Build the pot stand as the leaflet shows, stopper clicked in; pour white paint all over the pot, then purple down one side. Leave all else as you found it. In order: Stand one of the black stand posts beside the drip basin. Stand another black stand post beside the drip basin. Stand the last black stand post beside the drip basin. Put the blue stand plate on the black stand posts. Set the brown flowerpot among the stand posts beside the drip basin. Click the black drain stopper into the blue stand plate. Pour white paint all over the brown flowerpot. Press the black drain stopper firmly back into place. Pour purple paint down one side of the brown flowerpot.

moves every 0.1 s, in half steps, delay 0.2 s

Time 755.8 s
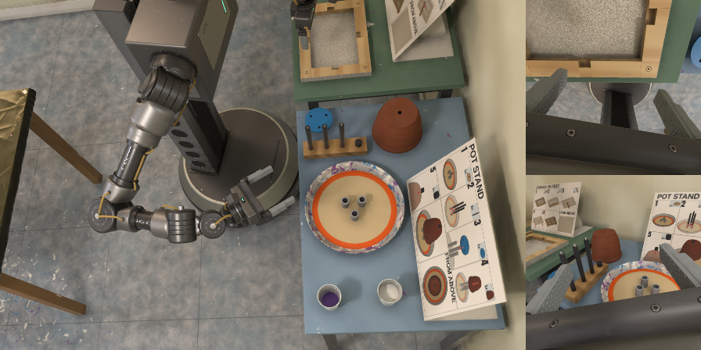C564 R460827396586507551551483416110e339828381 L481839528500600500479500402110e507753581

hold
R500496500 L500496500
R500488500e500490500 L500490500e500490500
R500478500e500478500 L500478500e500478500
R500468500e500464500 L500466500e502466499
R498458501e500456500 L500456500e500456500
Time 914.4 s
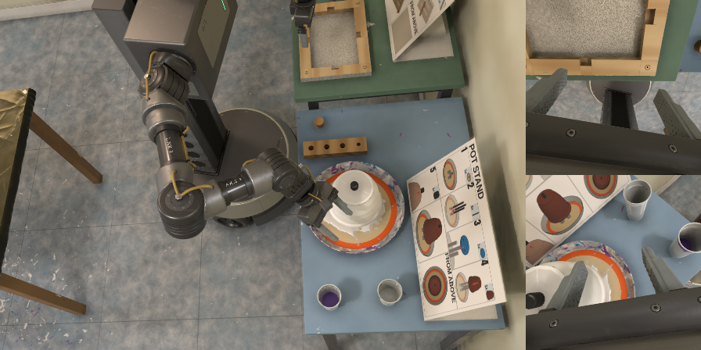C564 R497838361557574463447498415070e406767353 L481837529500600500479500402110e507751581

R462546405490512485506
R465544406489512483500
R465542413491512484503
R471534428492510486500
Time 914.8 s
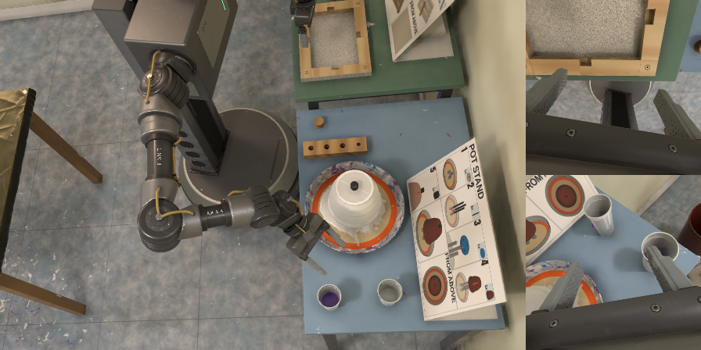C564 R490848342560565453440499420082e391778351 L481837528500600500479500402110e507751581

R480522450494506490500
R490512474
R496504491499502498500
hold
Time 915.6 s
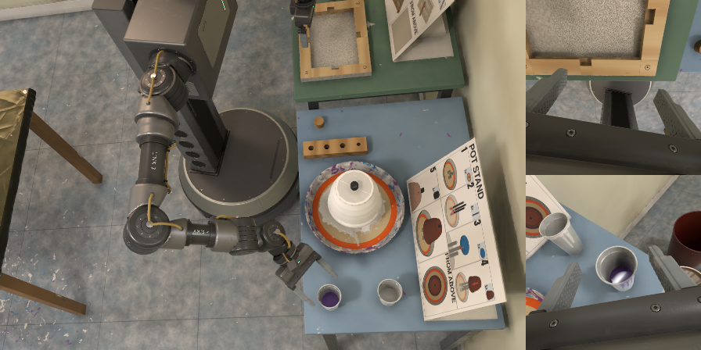C564 R484854328561558446434500425085e385781351 L481837529500600500479500402110e507751581

R512546493500498500497
R516568487
R517576484e546528503
R517570484499500498495e549532504
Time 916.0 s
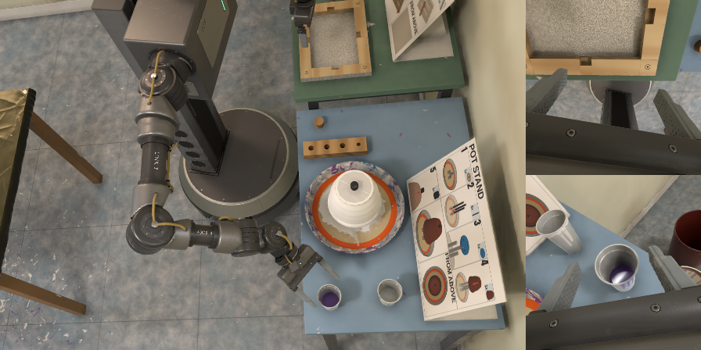C564 R486860327562558447435500424085e391783351 L481837529500600500479500402110e507751581

R516558487e541530505
R515542490500500500497e535526505
R511534491e519526505
R506518493
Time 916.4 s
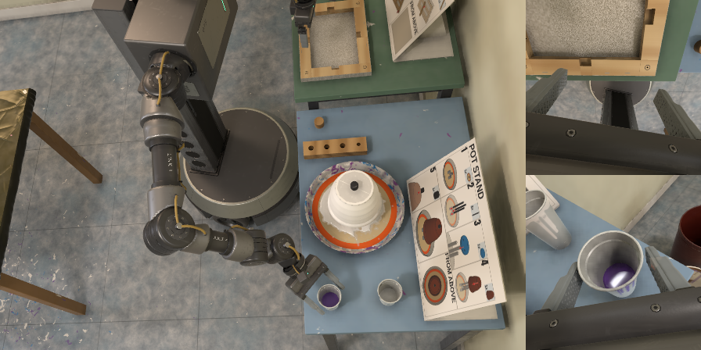C564 R489873324562557447435500424074e399789352 L481837528500600500479500402110e507751581

hold
R500498500
hold
hold
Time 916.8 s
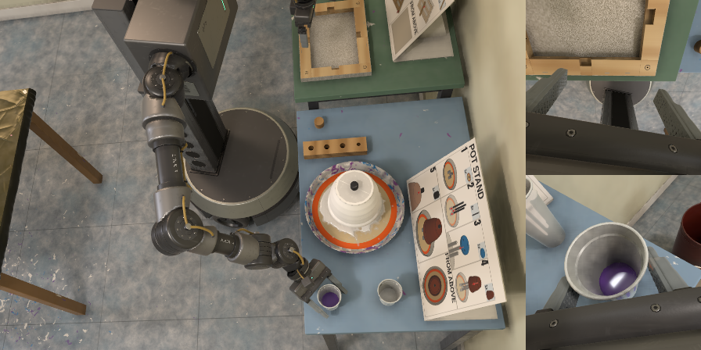C564 R491877323562558447435500424075e400791353 L481837528500600500479500402110e507751581

R500500500500500500495
hold
hold
R501498502500500500495
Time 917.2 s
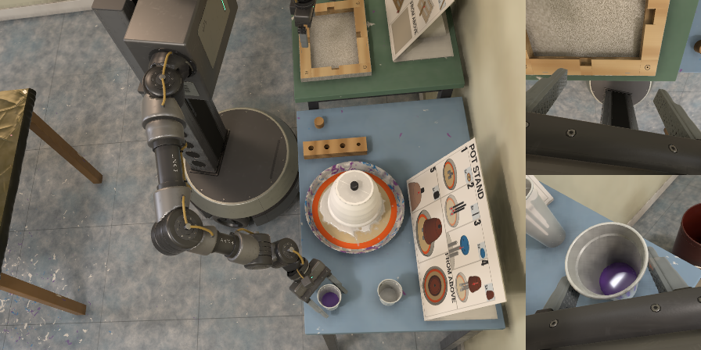C564 R490877323562558447435500424070e400791353 L481837528500600500479500402110e507751581

hold
R500498500500500500495
R500500500
R500500500500500500495
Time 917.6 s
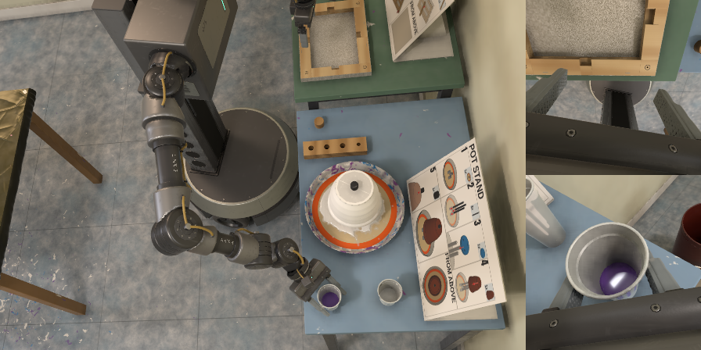C564 R491877323562558447435500424060e400791353 L481837529500600500479500402110e507751581

hold
R500500500500500500495
hold
R500500500500500500495
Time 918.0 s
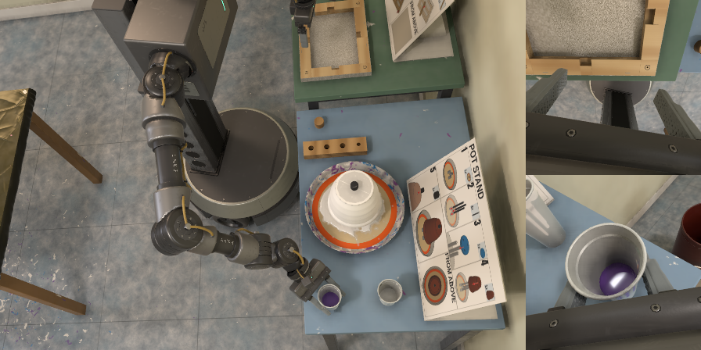C564 R491877323562558447435500424056e400791353 L481837528500600500479500402110e507751581

R500490500500500500505
R501472502
R500456511501498497505
R499450529505496496500
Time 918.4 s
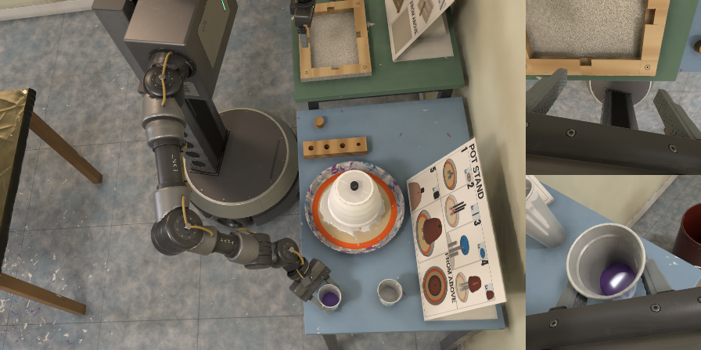C564 R491876323562558447435500424054e399790352 L481837528500600500479500402110e507751581

R500448554510494494500
R501444573516492491500
R502440585520490490500
R500438591522488489500
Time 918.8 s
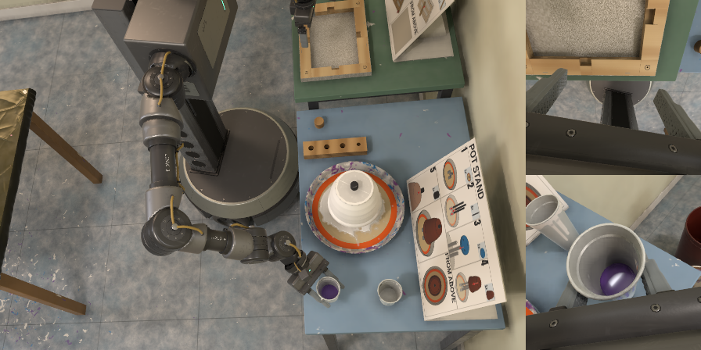C564 R491866330565558451437506423054e392786352 L481837528500600500479500402110e507751581

R501436594522488489500
R501436594520488490500
R503436594520488490500
R501438592522488489500
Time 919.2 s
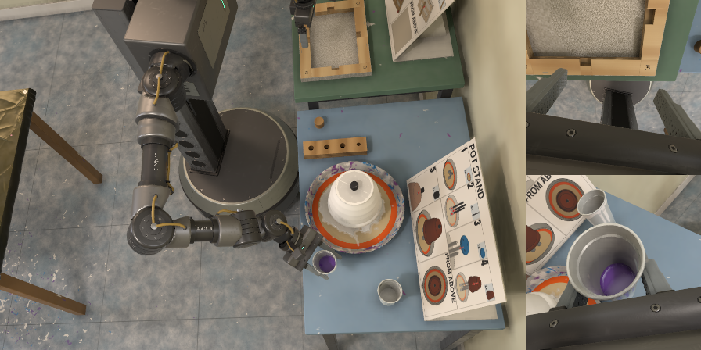C564 R490853348573559465444522420054e384783351 L481837528500600500479500402110e507751581

R501436592522488489500
R503436594522486489500
R507438597522486489500
R512444599522488489500
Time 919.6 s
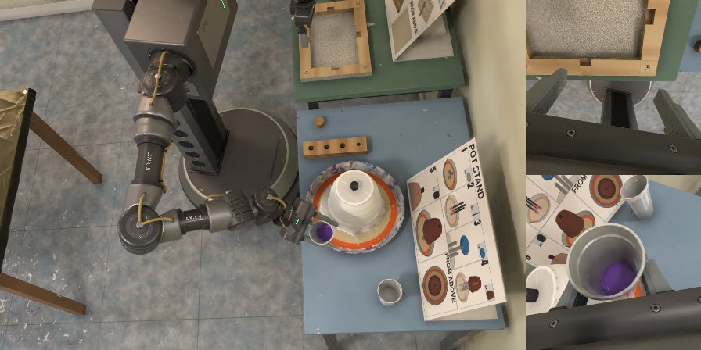C564 R491840367579557479453537420054e380781352 L481837528500600500479500402110e507751581

R519452600522486489500
R528458603523486488500e543490495
R535466604523486488500
R541474602523486488500
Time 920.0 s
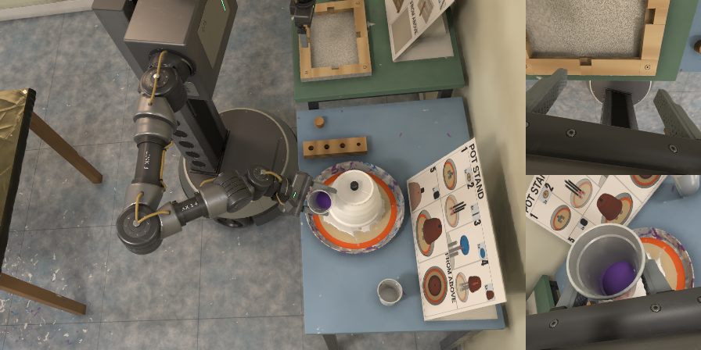C564 R493830387585553495463552423054e385780351 L481837529500600500479500402110e507751581

R547488602523486488500
R555496599523486488500
R560502590522488489500
R559508582520488490500
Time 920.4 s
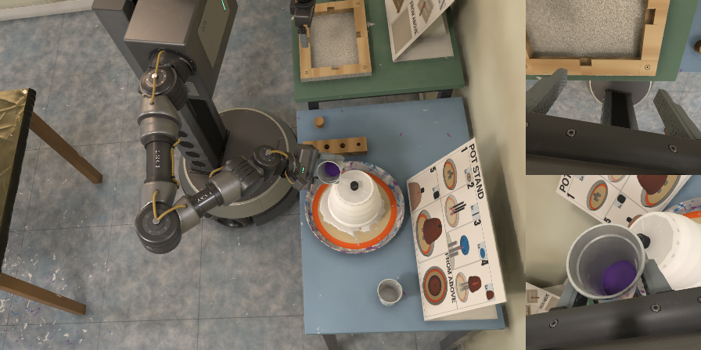C564 R502825407588546511475566429054e400781352 L481837529500600500479500402110e507751581

R551510568516490491500
R537508550512494493500e554520515
R523506532509496494500e534512510
hold
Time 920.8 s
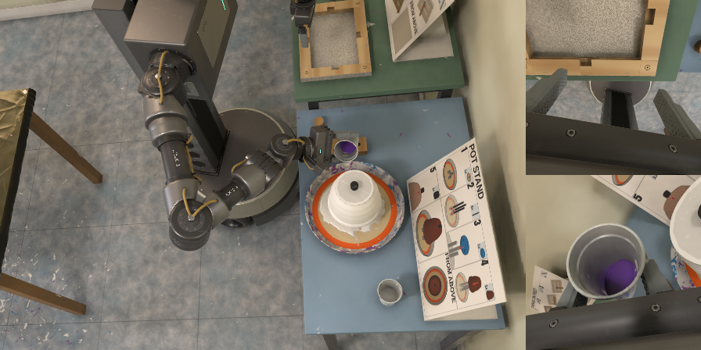C564 R513827423589538524484576437054e414786355 L481837529500600500479500402110e507751581

hold
R499498498
hold
hold
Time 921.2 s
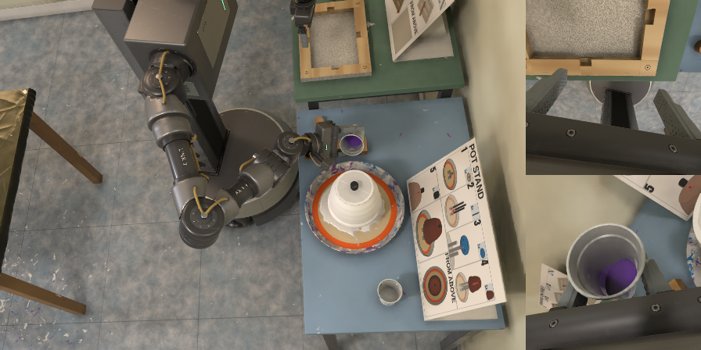C564 R515828426590536526486578439054e416786355 L481837528500600500479500402110e507751581

hold
hold
hold
hold
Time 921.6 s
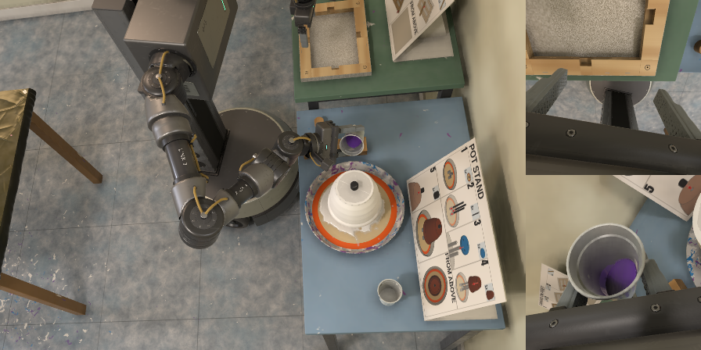C564 R515828426590536526486578439054e416786355 L481837529500600500479500402110e507751581

hold
hold
R501496502516500496500
R501492502529500493500
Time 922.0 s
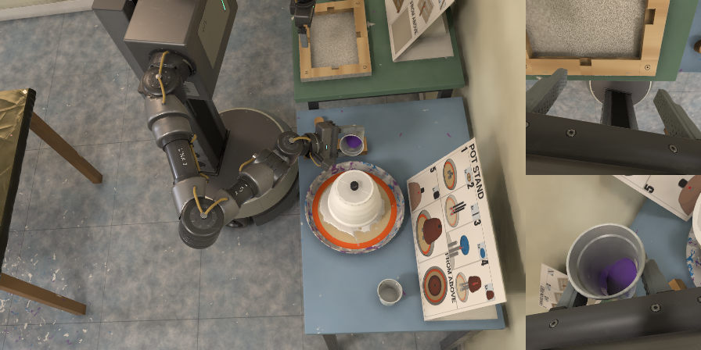C564 R515828426590536526486578439054e416786355 L481837529500600500479500402110e507751581

R500490500539500491500
R499488498539500491500
R499488498541500490500
R497488497537500490500
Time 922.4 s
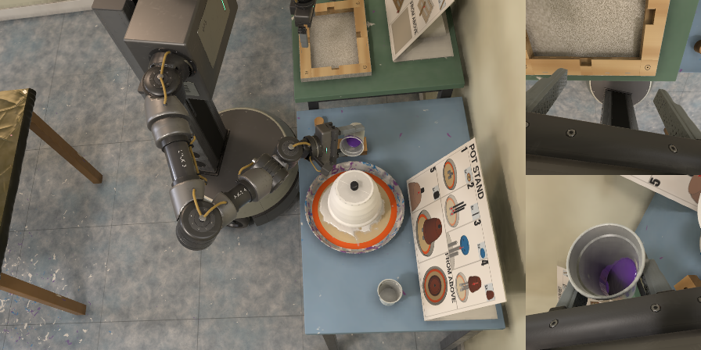C564 R515826426591526532490589456054e413791355 L481837528500600500479500402110e507751581

R492492497526500494500
R488496496512500497500
R484496498506500498500
R484498498504500499500
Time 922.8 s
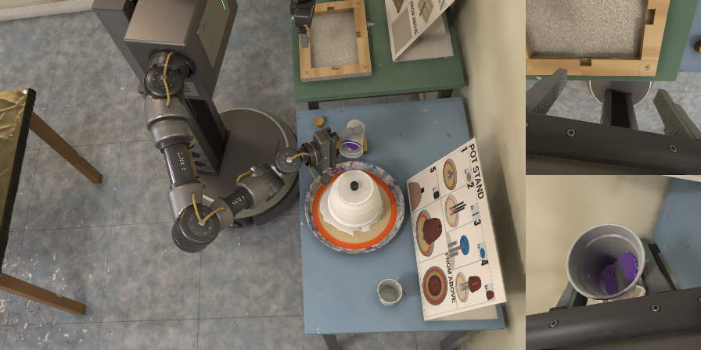C564 R514824425592514536494597476054e410794355 L481837528500600500479500402110e507751581

R484498498504500499500
R485498495504500499500
R484498493504500499500
R484498493504500500500
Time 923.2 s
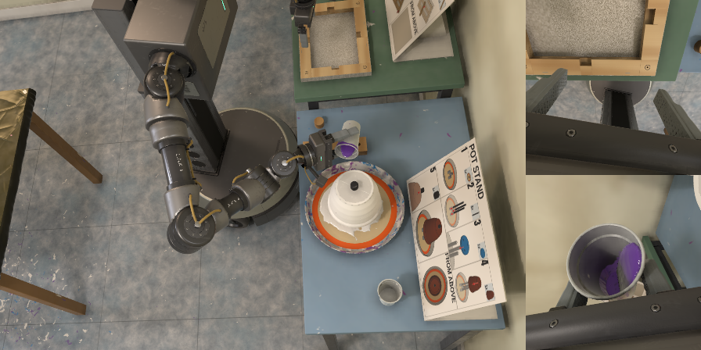C564 R511824424592512537496598479054e407794354 L481837529500600500479500402110e507751581

R486498493504500500500
R486498493504500499500
R487500490504500499500
R487500490504500499500
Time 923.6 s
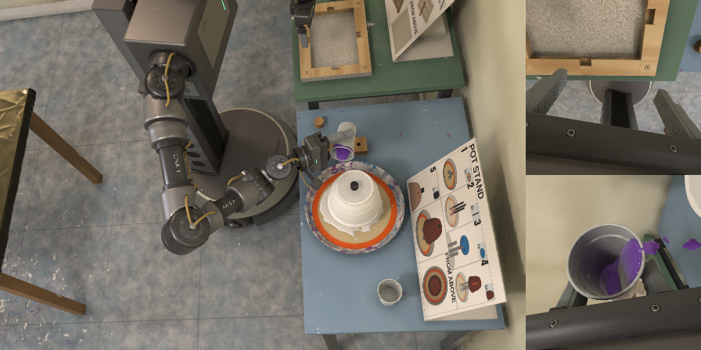C564 R508824423592511537496598482054e403794353 L481837528500600500479500402110e507751581

R488498487504500499500
R488496487506500498500
R490498487
R490498487504500500500
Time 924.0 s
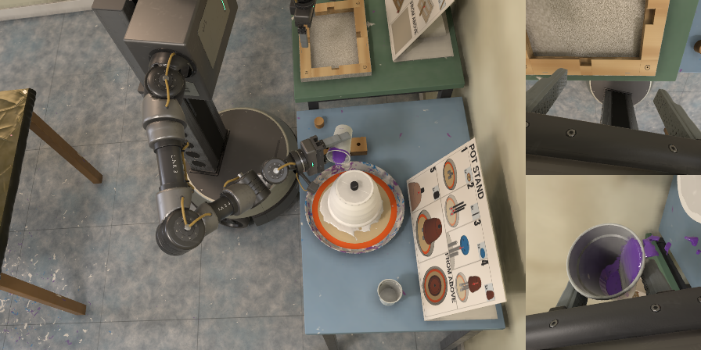C564 R506823420592509537497599484054e400794353 L481837528500600500479500402110e507751581

R492498486506500500500
R492498486
R492498486504500499500
R492496486506500498500
